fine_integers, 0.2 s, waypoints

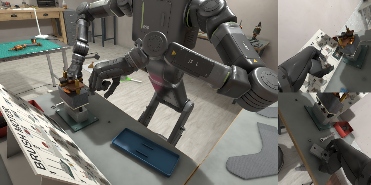R 336 -267 823, 0 0 -100, 87 49 1, 17, tips 17 24 106, 17 69 107, 6 44 65, -10 40 58, -21 40 52. L 438 102 1017, 25 -17 -95, -78 55 -31, 15, tips 15 -26 124, 15 -68 125, 7 -44 74, -10 -40 66, -21 -39 60. Base. Camera 694 490 1303, -64 -56 -52, -69 72 6
33604,-26678,82348,15800,27122,71,1702,1740,2423,10626,1749,6898,10722,610,4351,6460,-960,4023,5772,-2133,3974,5233,43767,10228,101720,-13609,26358,-4115,1479,1470,-2597,12412,1484,-6778,12512,657,-4373,7423,-993,-3984,6628,-2104,-3892,5986,0,0,0

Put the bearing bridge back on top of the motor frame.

33617,-26746,85784,15932,27065,77,206,1762,2961,10425,1842,6261,10499,608,4349,6357,-1012,4109,5666,-2125,4057,5130,43741,10243,101732,-13608,26358,-4117,1479,1486,-2631,12414,1518,-6668,12509,650,-4394,7436,-999,-3976,6630,-2144,-3937,5907,9,6,0
